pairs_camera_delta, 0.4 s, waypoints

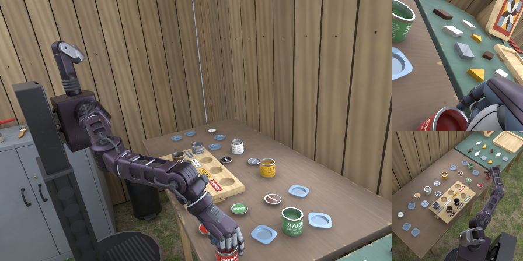R 74 282 629, 12 92 36, 82 11 -56, 42, tips 13 2 105, 13 76 106, 5 36 62, -8 34 55, -18 33 50. Base. Camera 1374, -12 -92 -36

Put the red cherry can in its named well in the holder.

position x=+1 y=+9 z=+3 grip=-10 thumb thumb_x=+0 thumb_y=+6 thumb_z=+0 index index_x=+0 index_y=-6 index_z=+0 middle middle_x=+0 middle_y=+0 middle_z=-1 ring ring_x=+0 ring_y=+0 ring_z=+0 little little_x=+1 little_y=+0 little_z=+0
